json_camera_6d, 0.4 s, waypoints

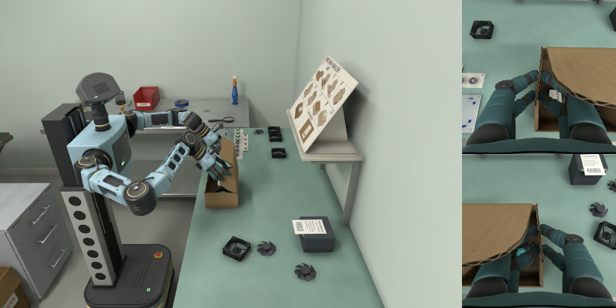R -25 89 1319, 71 62 34, -2 49 -87, 0, tips 19 -7 129, 19 6 131, -19 10 130, -19 -3 129. L -21 -13 1502, 70 63 34, -2 49 -87, 0, tips 19 7 129, 19 -6 132, -19 -10 130, -19 3 129. Base. Camera 1698, -3 -87 -49
{"right": {"position": [-0.025, 0.089, 1.319], "rotation": [0.708, -0.608, -0.360, -0.018, 0.494, -0.869], "gripper": 0.000, "thumb": [0.019, -0.007, 0.129], "index": [0.019, 0.006, 0.131], "middle": [-0.019, 0.010, 0.130], "ring": [-0.019, -0.003, 0.129]}, "left": {"position": [-0.021, -0.013, 1.502], "rotation": [0.711, -0.605, -0.359, -0.022, 0.491, -0.871], "gripper": 0.000, "thumb": [0.019, 0.007, 0.129], "index": [0.019, -0.006, 0.132], "middle": [-0.019, -0.010, 0.130], "ring": [-0.019, 0.003, 0.129]}, "base": [0.000, 0.000, 0.000]}

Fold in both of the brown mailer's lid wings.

{"right": {"position": [-0.053, 0.106, 1.341], "rotation": [0.418, -0.742, -0.523, -0.113, 0.529, -0.841], "gripper": 0.000, "thumb": [0.019, 0.008, 0.120], "index": [0.019, -0.028, 0.107], "middle": [-0.019, -0.018, 0.112], "ring": [-0.019, 0.024, 0.110]}, "left": {"position": [-0.049, 0.012, 1.507], "rotation": [0.422, -0.825, -0.376, 0.073, 0.445, -0.893], "gripper": 0.000, "thumb": [0.019, -0.008, 0.121], "index": [0.019, 0.029, 0.107], "middle": [-0.019, 0.018, 0.112], "ring": [-0.019, -0.023, 0.110]}, "base": [0.000, 0.000, 0.000]}
